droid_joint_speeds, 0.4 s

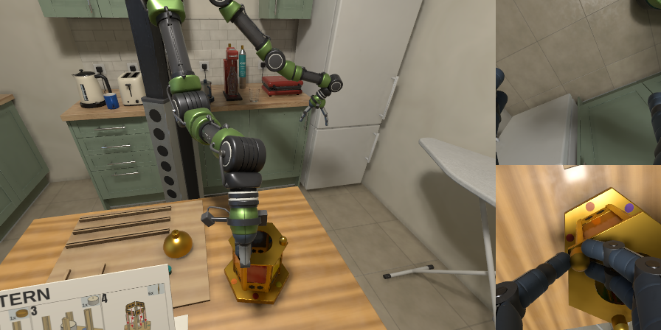R joints 43 23 76 -17 -63 -152, 491 -646 1021, 0 1 -100, -37 93 1, 10, tips 0 -15 145, 12 12 146, -12 12 146. L joints 18 37 40 -13 -116 -19, 568 399 953, 0 0 -100, -100 0 0, 126, tips 0 75 145, 12 -74 147, -12 -74 147. Torso joints 821. Base. Camera 601 -965 1484, -26 80 -54, 95 31 1

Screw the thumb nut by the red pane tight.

[-0.11, 0.42, -0.67, -0.61, -1.06, 2.03, 1.00, 0.000, 0.000, 0.000, 0.000, -0.002, -0.001, 0.000, 0.000, 0.000, 0.00, 0.00, 0.01, 0.00, 0.00, 0.00, 0.00, 0.000, 0.000, 0.000, 0.000, 0.000, 0.000, 0.000, 0.000, 0.000, 0.000, 0.000, 0.000, 0.000]
